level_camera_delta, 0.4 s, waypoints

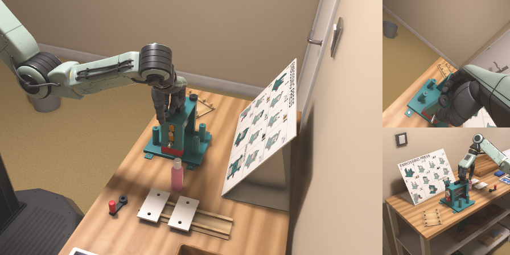R -45 603 844, 1 100 1, 26 -1 97, 37, tips 20 27 149, 31 86 150, 8 79 148, -13 49 79. Camera 774, 3 61 79, 100 -5 0

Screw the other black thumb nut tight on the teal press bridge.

R500503504499500501499t500505500i500496500m500506503r500500500
